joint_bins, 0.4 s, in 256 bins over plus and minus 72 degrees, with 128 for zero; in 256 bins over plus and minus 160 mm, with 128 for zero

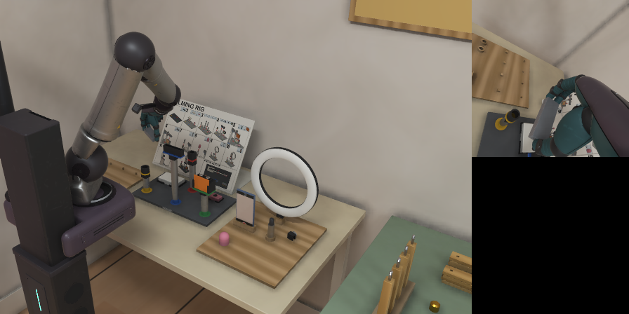R joints 57 27 66 120 33 30 -95, 441 130 1029, 10 12 -99, 34 93 14, 64, tips 15 7 125, 24 86 126, 6 86 125, -10 42 56, -22 42 51. Torso joints 703. Base. Camera -679 -1016 1781, 72 50 -47, 58 -81 2

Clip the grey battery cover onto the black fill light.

131 135 117 108 107 162 121 131 128 128 128 128 128 128 128 128 128 128 128 128 128 128 128 128 128 128 128
